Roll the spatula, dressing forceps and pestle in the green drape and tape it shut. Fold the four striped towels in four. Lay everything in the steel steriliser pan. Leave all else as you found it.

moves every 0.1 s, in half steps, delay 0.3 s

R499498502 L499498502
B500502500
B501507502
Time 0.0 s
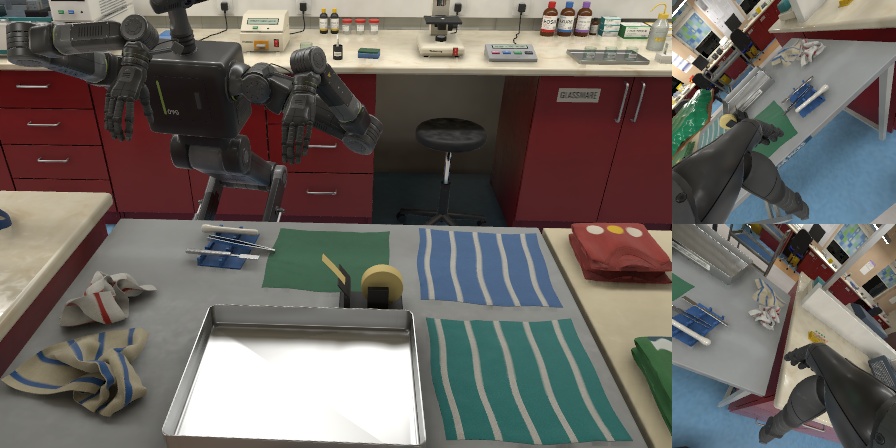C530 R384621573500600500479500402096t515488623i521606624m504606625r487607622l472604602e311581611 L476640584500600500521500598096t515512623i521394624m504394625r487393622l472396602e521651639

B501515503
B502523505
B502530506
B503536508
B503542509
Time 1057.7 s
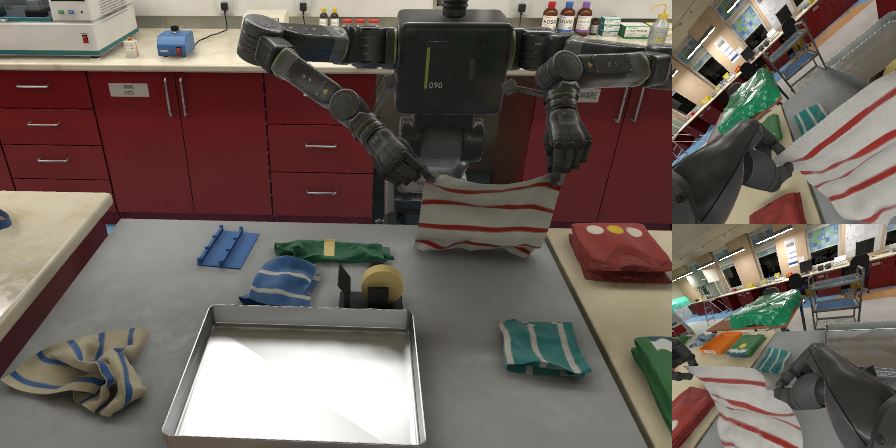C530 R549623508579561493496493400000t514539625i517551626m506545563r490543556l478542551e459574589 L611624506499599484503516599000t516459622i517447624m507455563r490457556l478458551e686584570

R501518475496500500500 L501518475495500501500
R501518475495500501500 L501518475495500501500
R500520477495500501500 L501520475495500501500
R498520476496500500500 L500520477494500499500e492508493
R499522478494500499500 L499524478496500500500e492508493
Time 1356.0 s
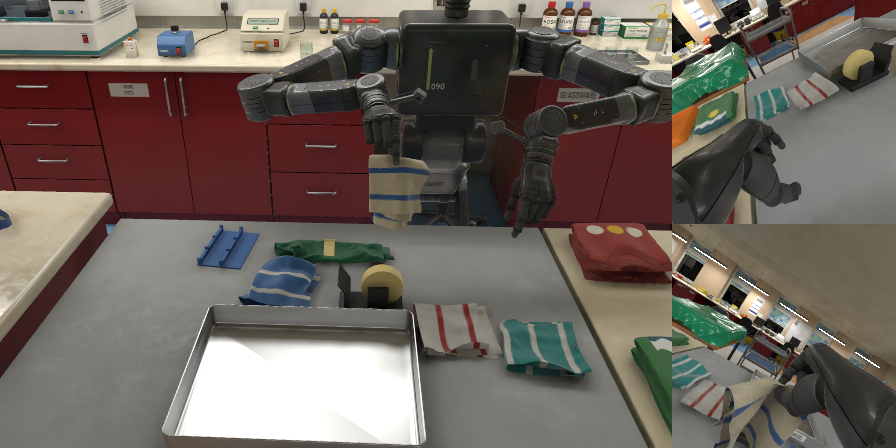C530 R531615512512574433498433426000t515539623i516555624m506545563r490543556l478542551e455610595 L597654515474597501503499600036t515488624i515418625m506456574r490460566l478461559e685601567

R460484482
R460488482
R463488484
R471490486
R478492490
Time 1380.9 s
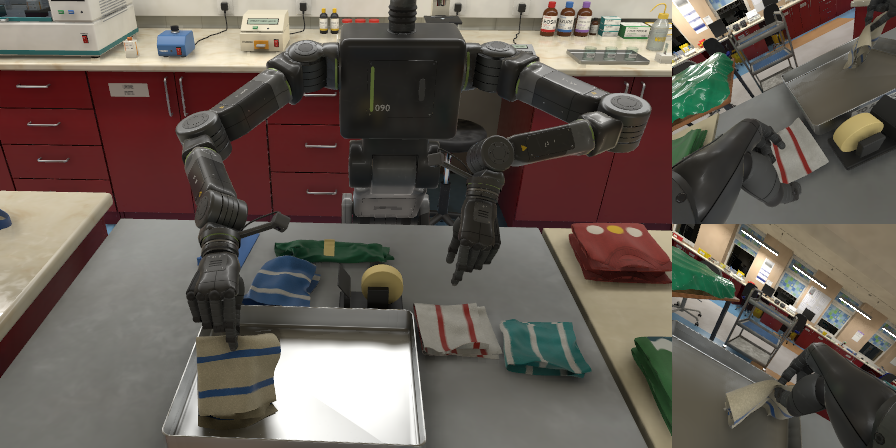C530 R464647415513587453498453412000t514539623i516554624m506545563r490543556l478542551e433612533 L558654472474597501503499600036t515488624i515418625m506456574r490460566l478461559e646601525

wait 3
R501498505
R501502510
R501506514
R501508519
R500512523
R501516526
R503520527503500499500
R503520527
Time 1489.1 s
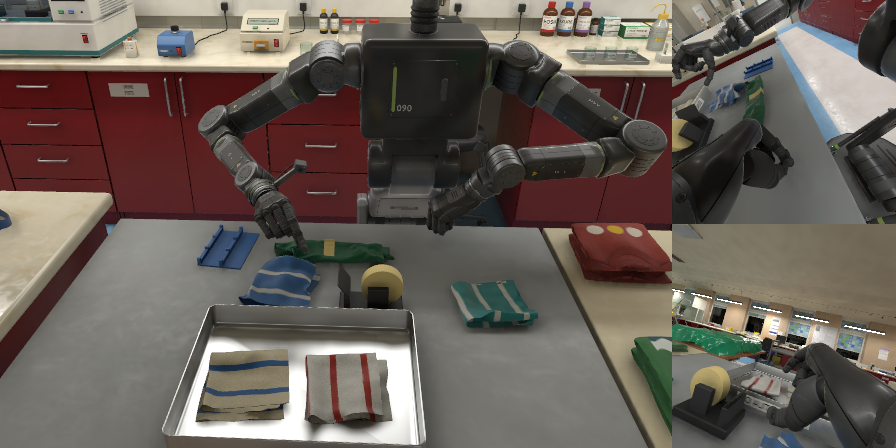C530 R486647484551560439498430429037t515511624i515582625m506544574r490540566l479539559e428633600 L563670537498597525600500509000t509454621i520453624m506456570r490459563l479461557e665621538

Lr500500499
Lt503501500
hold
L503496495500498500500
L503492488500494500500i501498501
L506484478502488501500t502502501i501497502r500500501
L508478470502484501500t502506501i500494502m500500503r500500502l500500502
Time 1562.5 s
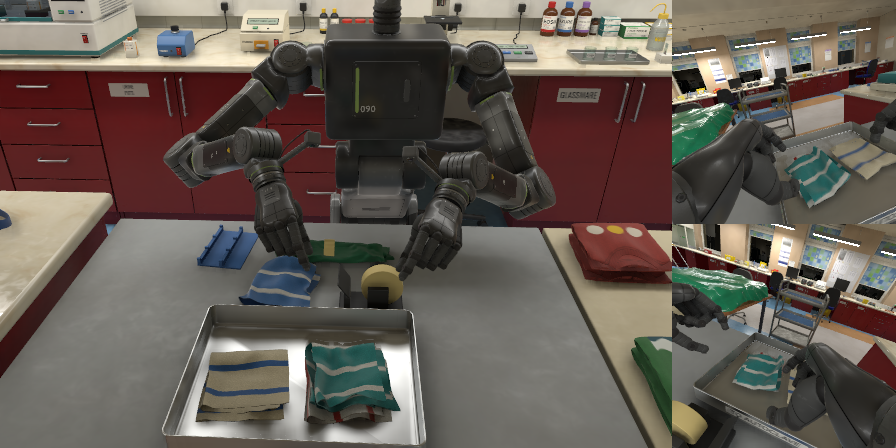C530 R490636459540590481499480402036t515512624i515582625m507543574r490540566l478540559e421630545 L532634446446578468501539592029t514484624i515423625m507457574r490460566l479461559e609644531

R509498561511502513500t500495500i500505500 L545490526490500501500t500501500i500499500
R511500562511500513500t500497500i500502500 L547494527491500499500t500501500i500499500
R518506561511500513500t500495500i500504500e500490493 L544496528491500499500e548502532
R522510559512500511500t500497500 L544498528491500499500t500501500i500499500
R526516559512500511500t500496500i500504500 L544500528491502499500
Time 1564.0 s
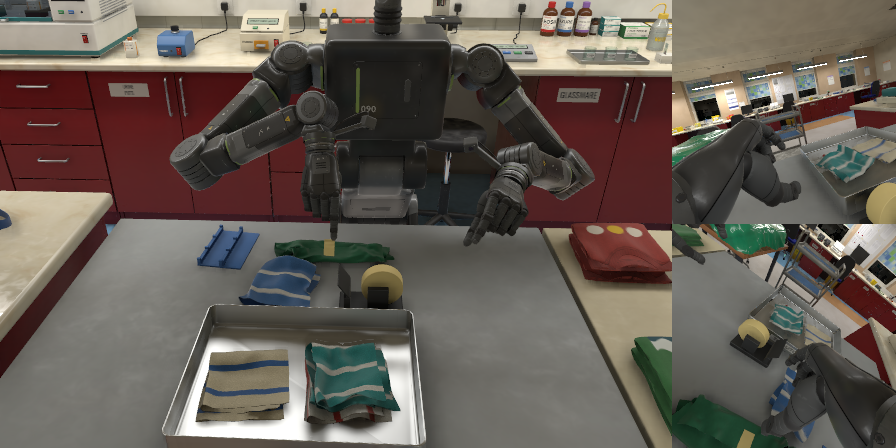C530 R502644502509599504499504400062t515494624i515599625m507543574r490540566l478540559e427628538 L565632465446568451501559581035t515487624i515419625m507457574r490460566l479461559e640646559

R518534552503500506500i500502499e514476476 L542514536493500500500
R515532546501500505500t500497499i500503499e517480475 L535514532493500500500
R511526537501500505500t500499500i500501500e517484478 L529512526493502500500t500501500i500499500
R508522526t500498499i500502499e516490484 L521510519
R507516516502500504500e514492487 L515508513497500501500
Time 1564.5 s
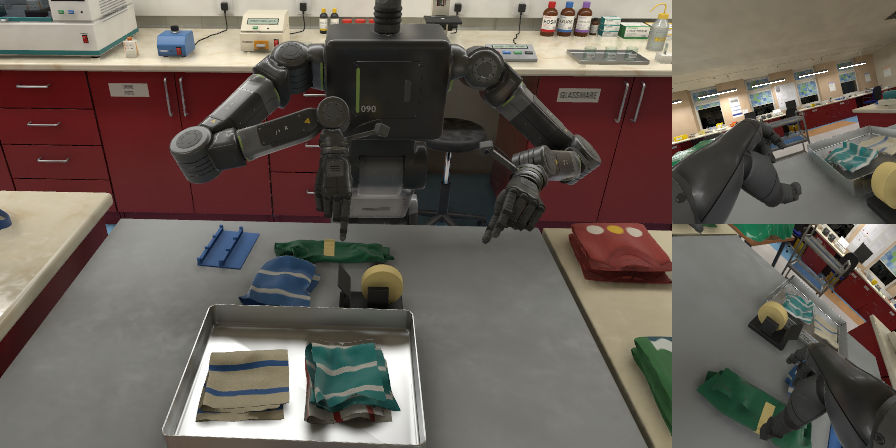C530 R507652515503600506499506400067t515491624i515603624m507543574r490540566l478540559e428621532 L575635473446565446501564576036t515489624i515418625m507457574r490460566l479461559e649643574

R504508509e509494492 L508504507
Rt500499500
hold
hold
hold
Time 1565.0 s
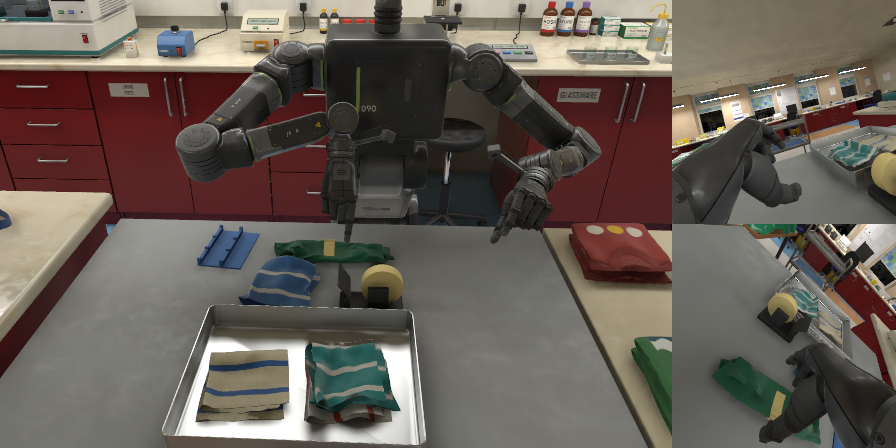C530 R509657520500600507498507400069t515488623i515601625m507543574r490540566l478540559e432619529 L580637477446563444501567574037t515489624i515417625m507457574r490460566l479461559e652641582

hold
hold
L496498500
hold
L497500498
L498500499
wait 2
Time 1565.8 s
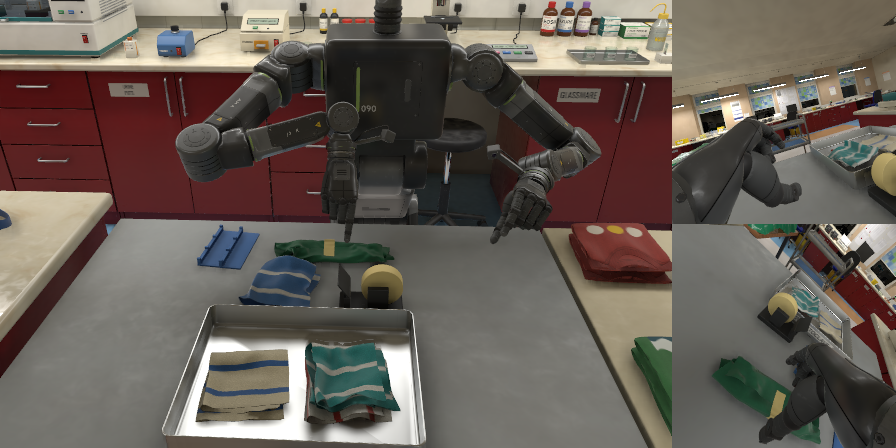C530 R509657520500600508499508400069t515488623i515601625m507543574r490540566l478540559e432619528 L579637476446563444501567574037t515489624i515417625m507457574r490460566l479461559e652641582

hold
Ri501504499m500500502
Ri502505499m499501514r500500503l501499502
Ri504504499m498514535r499503528l502497517
Ri505502500m498545546r496530552l499511540
Rm499553534r496555549l493545545
Rm500542513r499562523l492565523
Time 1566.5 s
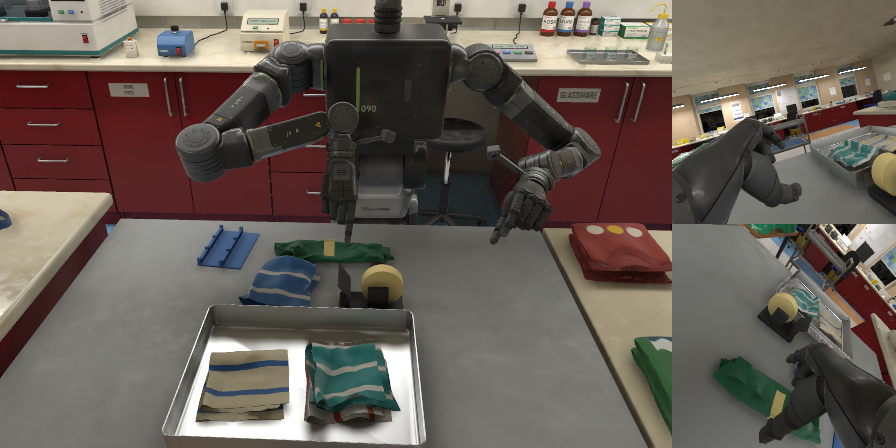C530 R509657520500600508499508400071t515488623i516604624m506543584r490540569l479539561e432619528 L579637476446563444501567574037t515489624i515417625m507457574r490460566l479461559e652641582

Rm500523501r501533504l493550501
Rm500512500r501515498l500520494
Rm500506500r500506499l501507496
hold
hold
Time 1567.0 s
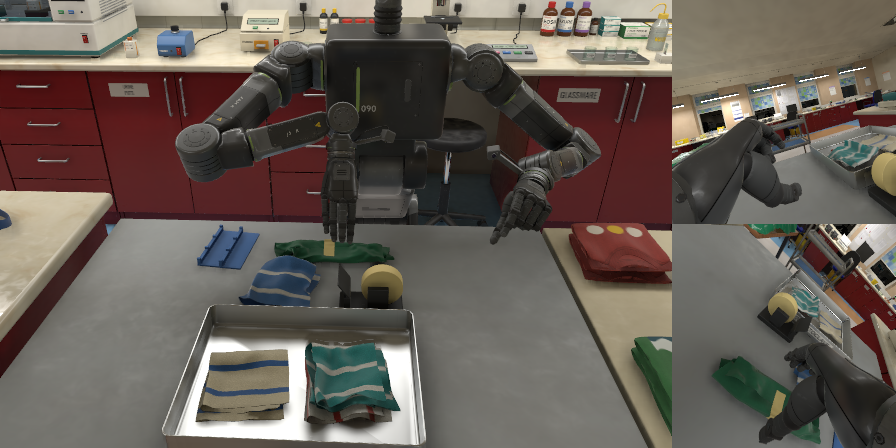C530 R509657520500600508499508400096t515488623i521606624m504603625r488601623l471600605e432619528 L579637476446563444501567574037t515489624i515417625m507457574r490460566l479461559e652641582

hold
Rl499502499
hold
hold
hold
hold
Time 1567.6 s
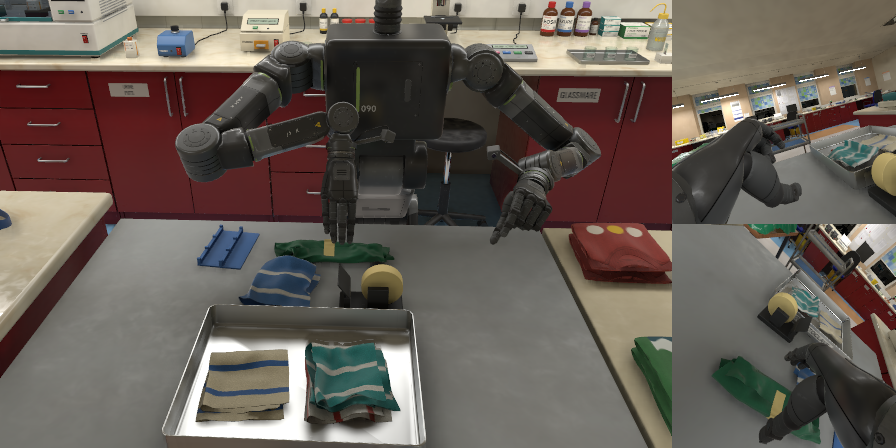C530 R509657520499600508499508400096t515488623i521606624m504606625r487607622l472603603e432619528 L579637476446563444501567574037t515489624i515417625m507457574r490460566l479461559e652641582

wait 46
R498502499m500499500
R498504499t500501501i500499501m500498500r500499500l500499500
R497508501
R498510503498500499500t500503501i500498501m500498500r500498500l500499501
R498514503t500505502i500498501m500498500r500498500
R496518502t500503501m500498500
R496522502t500504501m500499500r500498500l500498501
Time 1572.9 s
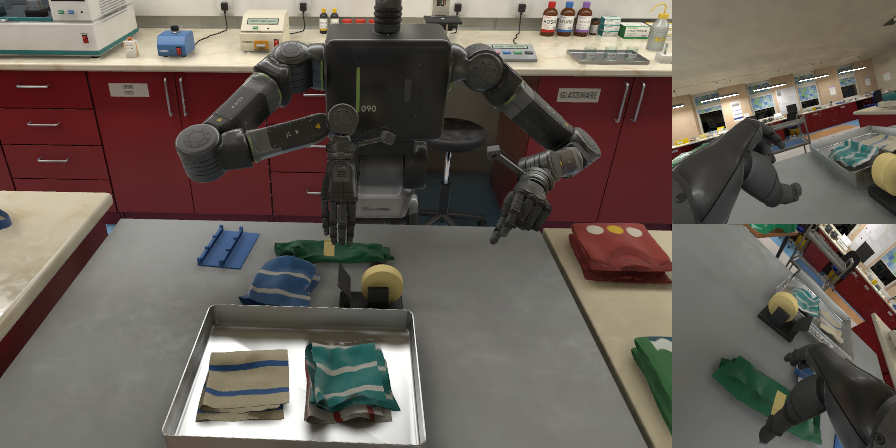C530 R509658520499600507499507400096t515489623i521603625m504605625r487606622l472603603e432619529 L579637476446563444501567574037t515489624i515417625m507457574r490460566l479461559e652641582

R496526502t500508502i500498501m500498501r500496500l500497501
R496528502498500499500t500501500i500499500m500497500r500497500l500499501
R495528501t500502501i500501500m500499500r500497500l500498501
R494530503497500498500t500496498i501501499l500501500
R492532502496500500500t500499500m499500500r500498500l500499501
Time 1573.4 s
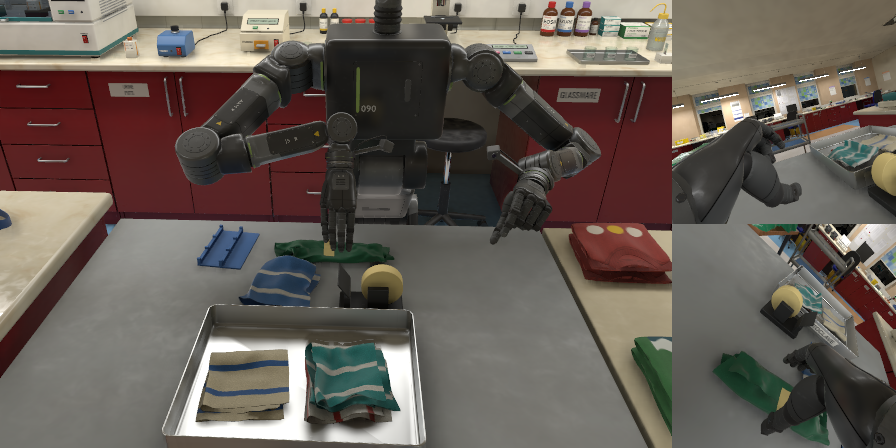C530 R508663521500600507499507400089t515497626i521600626m504602626r487601622l472600604e431622531 L579637476446563444501567574037t515489624i515417625m507457574r490460566l479461559e652641582

R492530502t500505501i500497501m500498500l500498501
R491528504497500501500t500502500i500497500m500496500r500499500l500499501
R492522502t500503500i500498500m501500500l500499501
R495516501498500499500t500496499i500501499m500499500l501500500e495502504
Rt500499500i500501500m500499500l501499500e498498499
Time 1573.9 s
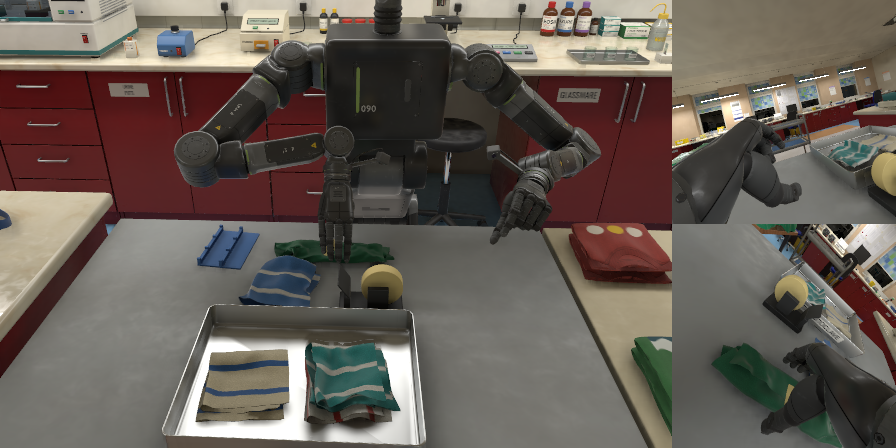C530 R507672521500600504499504400085t515499626i521598626m504599626r488598622l472599605e428626535 L579637476446563444501567574037t515489624i515417625m507457574r490460566l479461559e652641582

Rt500507501i500497501m500497500
Rt500499500i500499500m500501500
Rt500505501i500497501m500499500
Rt500510501i500494501m500497500
Rt500515501i500492501m500496500
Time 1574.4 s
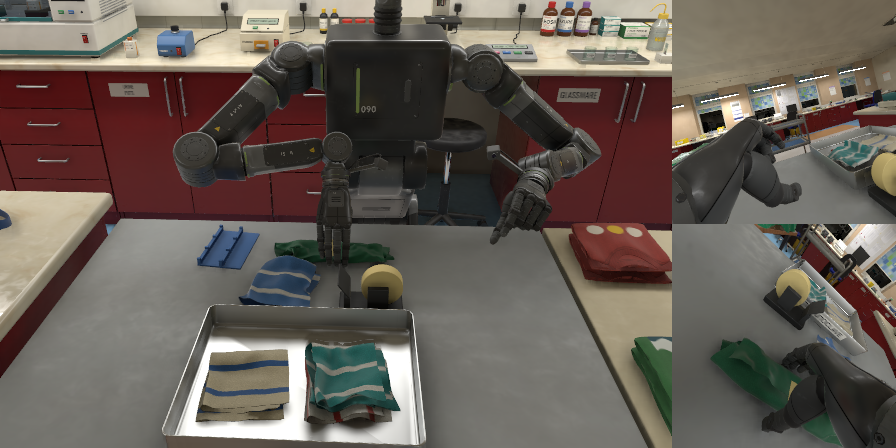C530 R506674521500600503499503400081t515500626i521596626m504597626r488598622l473598605e427626536 L579637476446563444501567574037t515489624i515417625m507457574r490460566l479461559e652642582

R497500501t500511500m500497500
R497502498t500488498i500507498m500502500
Rt500484498i500508498l500498501
R497500498
hold
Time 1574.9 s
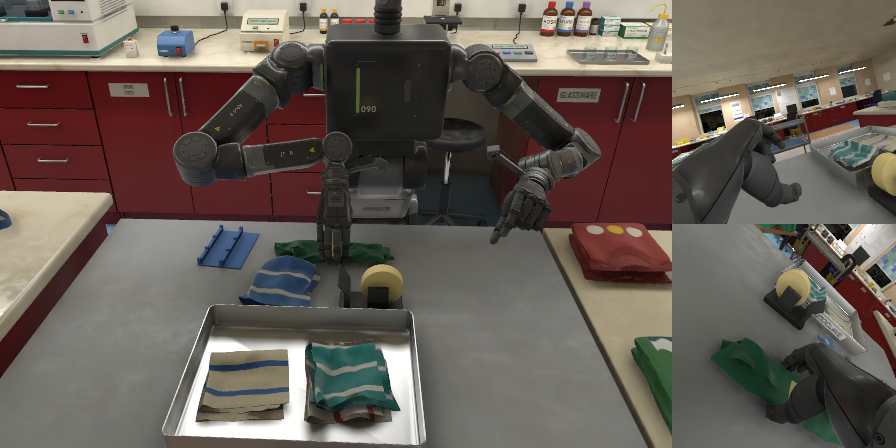C530 R506674521500600503499503400068t515510626i521591627m504594626r488598622l473598605e427626536 L579637476446563444501567574037t515489624i515417625m507457574r490460566l479461559e652642582

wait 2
Rt500503500i500497500m500497500r500496500
Rm500499500r500493500l500497502
R500500500t500501500m500499500r500499500
Rt500503500i500494500m500495500r500496500l500495502
R500500500500502500500t500503500r500496500
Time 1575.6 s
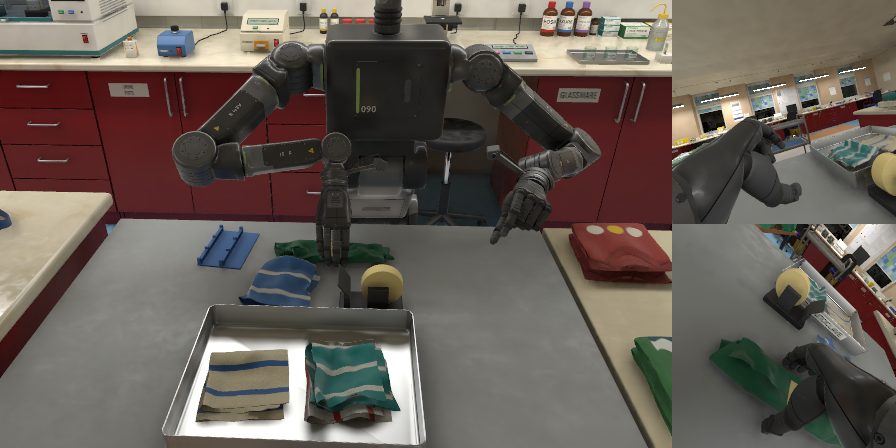C530 R506674521500600503499503400084t515497625i521596625m504596626r488597622l473596606e427626536 L579637476446563444501567574037t515489624i515417625m507457574r490460566l479461559e652642582

Rt500506500i500494500l500495501
R502498501t500503500i500495500m500495500r500495500
Rt500505500i500494500m500495500r500495500l500495500
Rt500503500i500495500m500495500r500495500
Rt500505500i500495500m500495500r500495500l500495500
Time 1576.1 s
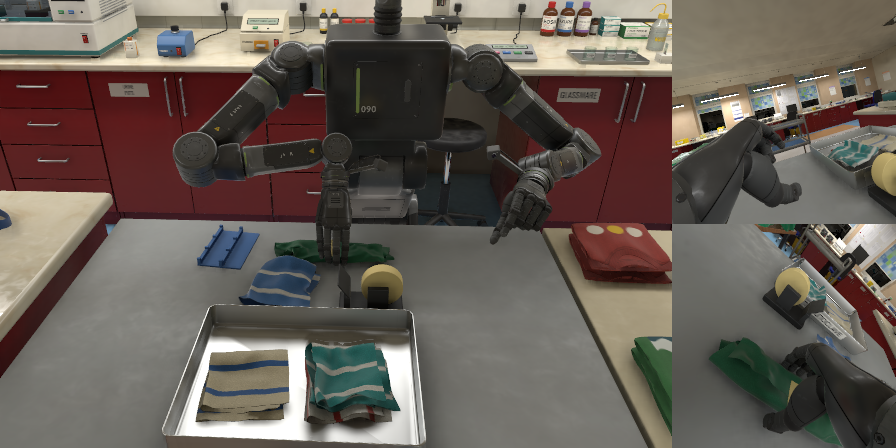C530 R506674521500600503498503400072t515503625i521588625m504590626r488590622l472589609e427626536 L579637476446563444501567574037t515489624i515417625m507457574r490460566l479461559e652642582

Rt500508500i500496500m500495500r500495500
Rt500503500m500495500r500496500
Rt500503499
Ri500499500m500499499r500496500l500498500
Rt500508499i500496500m500498499r500494500l500495500
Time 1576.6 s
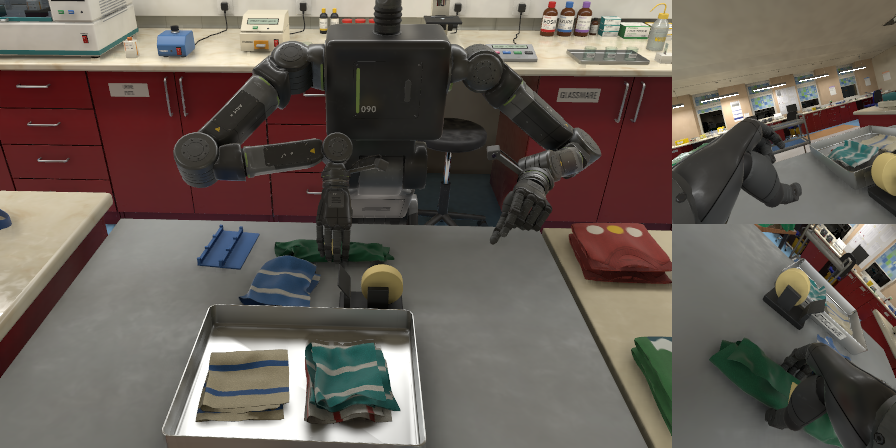C530 R506674521500600503498503400057t515510625i521580625m504583626r488582622l472582609e427626536 L579637476446563444501567574037t515489624i515417625m507457574r490460566l479461559e652642582

Rt500513499i500492499m500496499r500494500l500494500
Rt500514499i500492499m500495500r500496500
Rt500509499m500496500r500496500l500496500
Rt500506500i500495500r500498499l500497500
Rl500497500
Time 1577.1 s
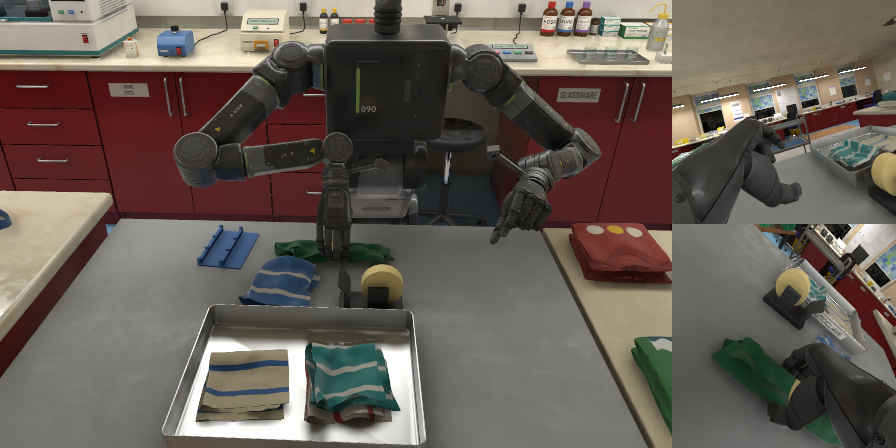C530 R506674521500600503498503400045t515517624i521576625m504578625r488575622l472577609e427626536 L579637476446563444501567574037t515489624i515417625m507457574r490460566l479461559e652642582

Rt500504500i500496500
Rt500504500r500499500l500498500
Rt500503500i500497500r500500501
hold
Rt500503499r500499500
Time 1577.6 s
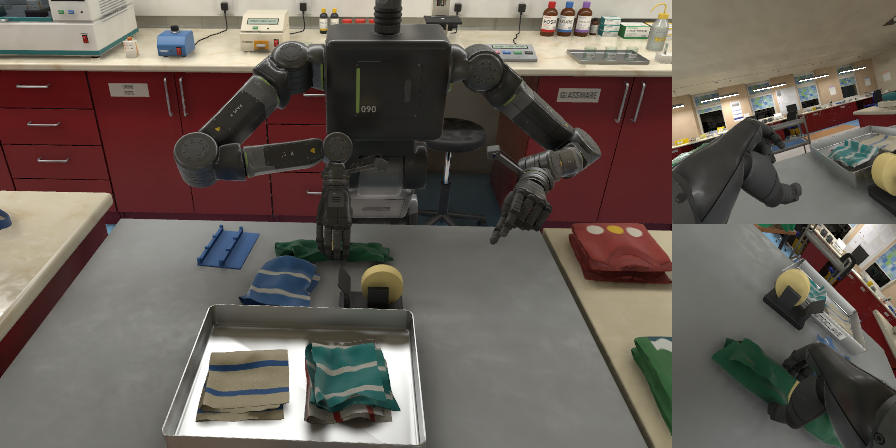C530 R506674521500600503498503400044t515516625i521575625m504576625r488574621l472572609e427626536 L579637476446563444501567574037t515489624i515417625m507457574r490460566l479461559e652642582

hold
R500500500t500506499i500496499m500498500
Rt500511499i500494499m500497500r500498499
R502500501501500503500t501516498i500491498m500496499
hold
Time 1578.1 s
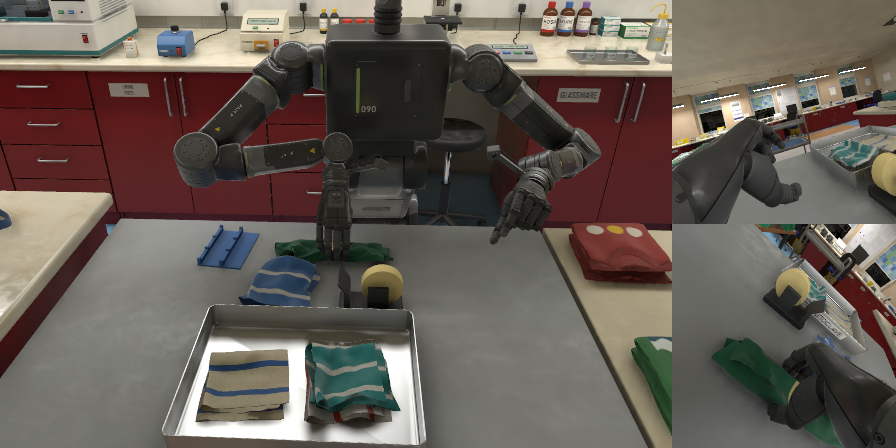C530 R506674521500600503498503400045t515515624i521575626m504575625r488574622l472571609e427626536 L579637476446563444501567574037t515489624i515417625m507457574r490460566l479461559e652642582

R500500500500500500500t501516498m500496499
hold
R497502501
hold
hold
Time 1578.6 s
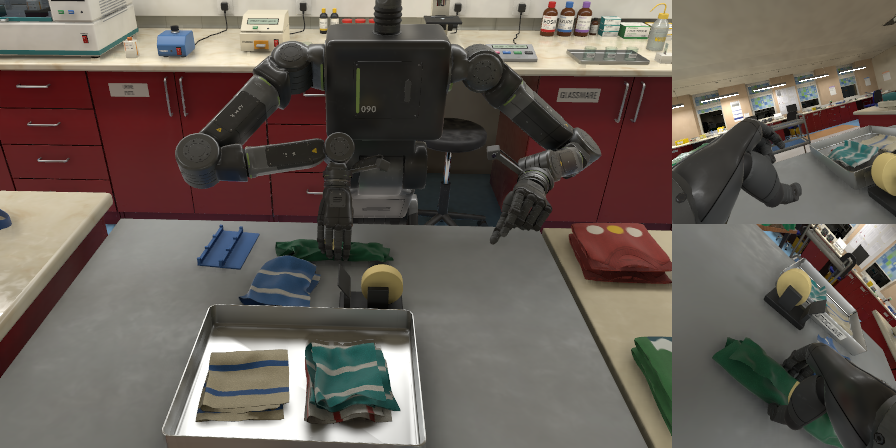C530 R506674521499600504498504400044t515516624i521574625m504575625r488574621l472571609e428627535 L579637476446563444501567574037t515489624i515417625m507457574r490460566l479461559e652642582

hold
R498498499
R498494499
R499490497
R499490497l500499500
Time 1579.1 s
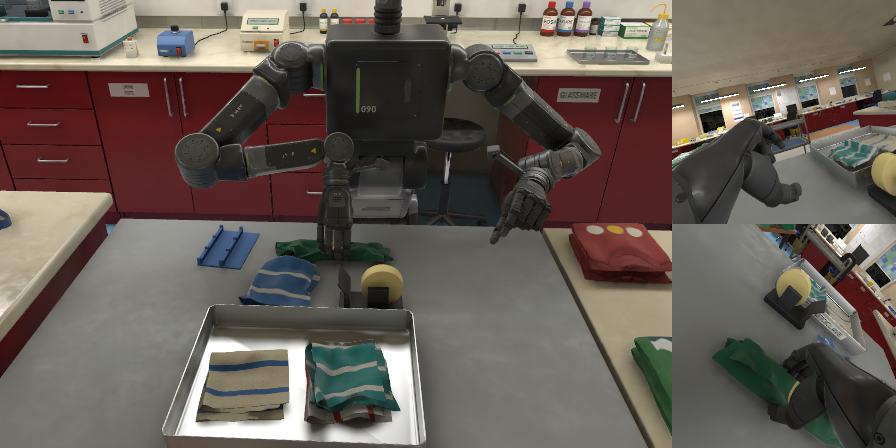C530 R506674521500600503498503400044t515516624i521574625m504575625r488574621l472571609e428627536 L579637476446563444501567574037t515489624i515417625m507457574r490460566l479461559e652642582

R498490496t501513498i500493500m500496500l500498500
R498488499t500507499i500495500m500495500l500496500
R498488499t500506499i500495500m500495500l500496500
R499488497t500506499i500495499m500495500l500495500
R499488497t500505499i500495499m500496500l500496500
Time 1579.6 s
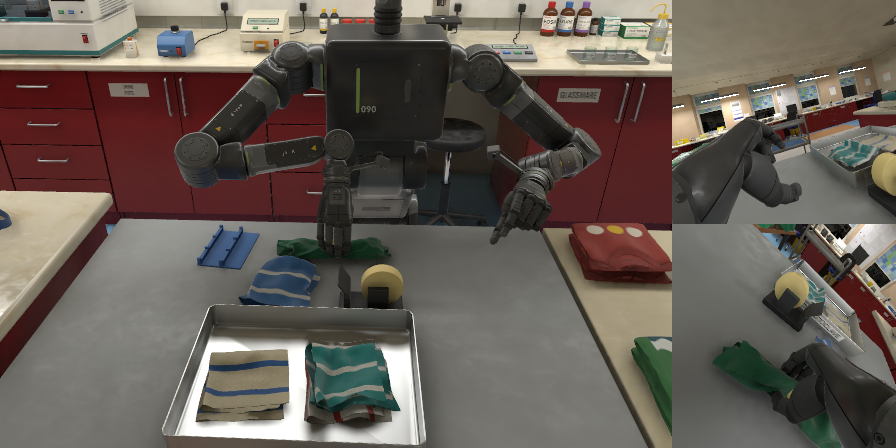C530 R506672521500600504498504400020t516532622i521565624m504569624r488572621l472569609e428626535 L579637476446563444501567574037t515489624i515417625m507457574r490460566l479461559e652642582

R499490497t500505499i500495499m500496500l500496500
R498492499i500495499l500497500
R498496499t500506498m500497499l500497500
Ri500495499m500497499l500497500
Rt500507498
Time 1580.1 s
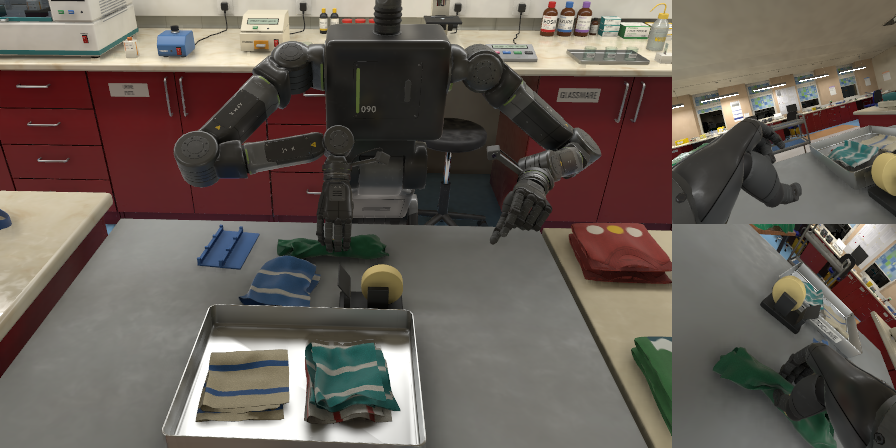C530 R506670520500600503498503400011t516536622i521561624m505563625r488572621l472563609e428625534 L579637476446563444501567574037t515489624i515417625m507457574r490460566l479461559e652642582

Ri499494499
Rm500497499
hold
Rt501508498i500494498l500499500
hold
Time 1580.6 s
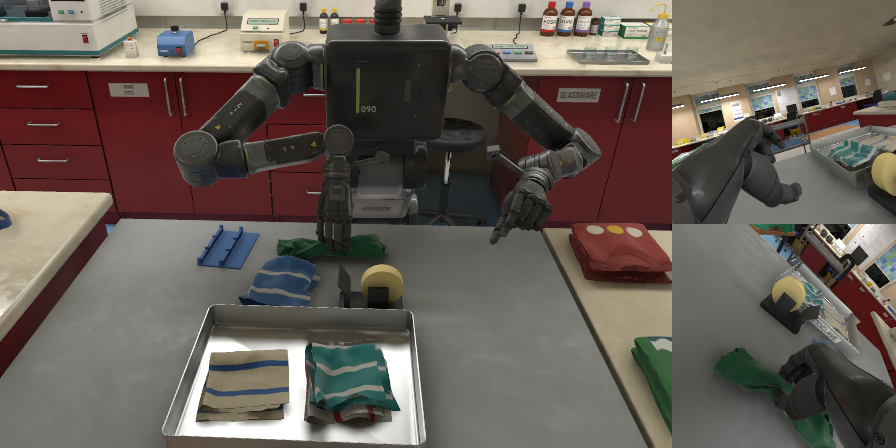C530 R506669520500600503498503400011t516536622i521560625m504562624r488572621l472559609e428625534 L579637476446563444501567574037t515489624i515417625m507457574r490460566l479461559e652642582

R498496499m500497500
R499490497i500493498
R500486496m500496499l500499500
R501484494503498499500t501509497
R501486494
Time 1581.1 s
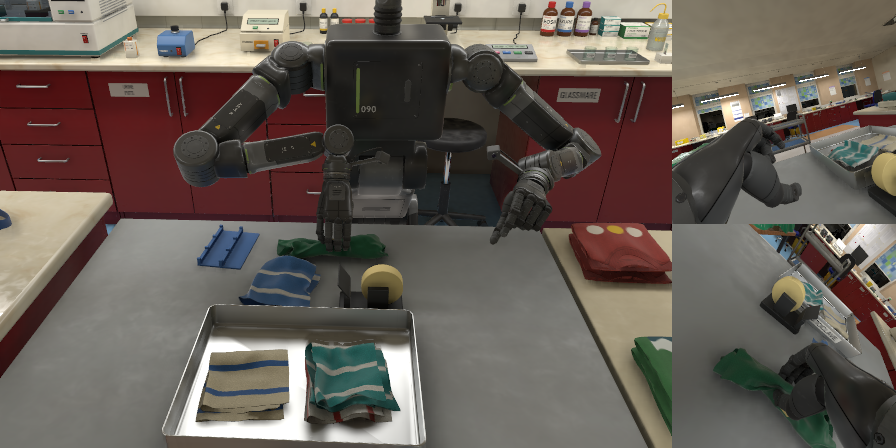C530 R506669520500600503498503400010t516535623i521560625m504562625r488572621l472559609e428625534 L579637476446563444501567574037t515489624i515417625m507457574r490460566l479461559e652642582

R500486493
R499484495m500496499e500486493
R499482495e500484493
R499484495
R500486493t501510497i499493498l501499500
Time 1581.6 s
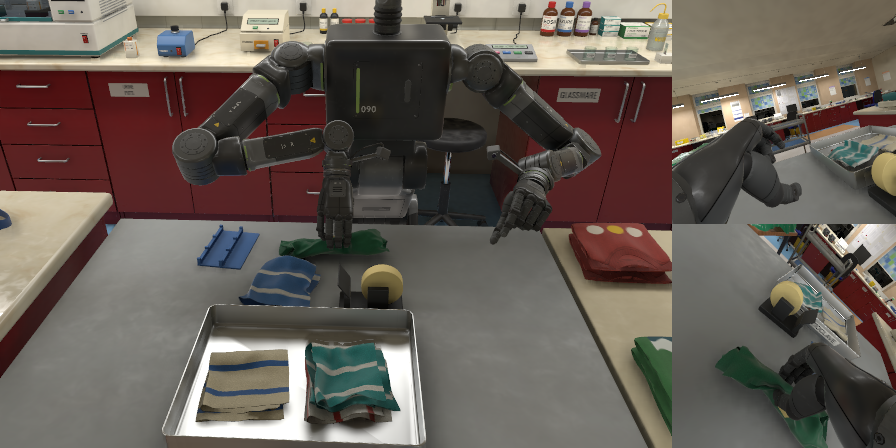C530 R507666519500600505499505400010t516535623i521559625m504561625r488572621l472558609e428623533 L579637476446563444501567574037t515489624i515417625m507457574r490460566l479461559e652642582

R500486493
R500484496503500499500
R500486496i500492497m500496498
R499492497
Ri500492498
